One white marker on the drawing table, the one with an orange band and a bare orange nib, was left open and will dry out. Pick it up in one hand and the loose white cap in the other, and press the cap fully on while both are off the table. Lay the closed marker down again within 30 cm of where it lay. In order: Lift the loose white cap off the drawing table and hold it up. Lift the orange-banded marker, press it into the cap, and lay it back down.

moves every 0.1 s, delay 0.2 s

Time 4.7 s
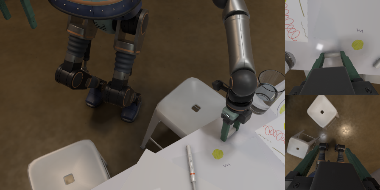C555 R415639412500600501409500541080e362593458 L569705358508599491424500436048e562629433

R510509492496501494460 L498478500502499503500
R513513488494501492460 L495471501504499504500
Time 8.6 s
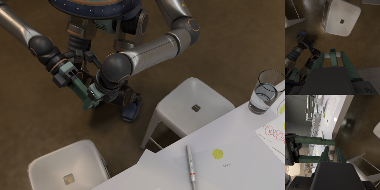C555 R466684370567546442459588522014e374646454 L462682372462591518432486428048e532647412

L500500500501500500500
hold
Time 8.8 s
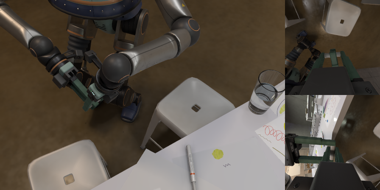C555 R466684370567546442459588522013e374646454 L462682372462591518432486428048e532647412

hold
L500500500500500500514
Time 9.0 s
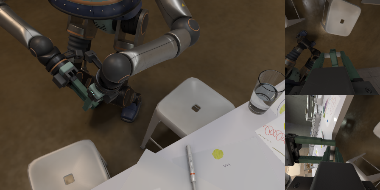C555 R466684370567546442459588522013e374646454 L462682372462591519432486428048e532647412

hold
hold
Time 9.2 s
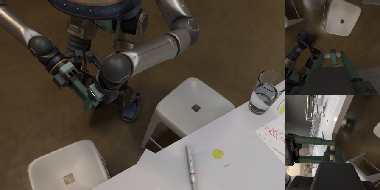C555 R466684370567546442459588522013e374646454 L462682372462591519432486428048e532647412

hold
L500499500
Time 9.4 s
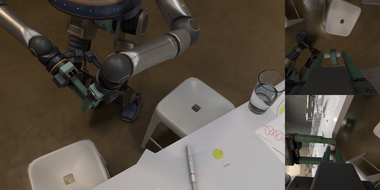C555 R466684370567546442459588522013e374646454 L462682372462591519432486428062e532647412

L502496499499501499500
L505492497497503498500
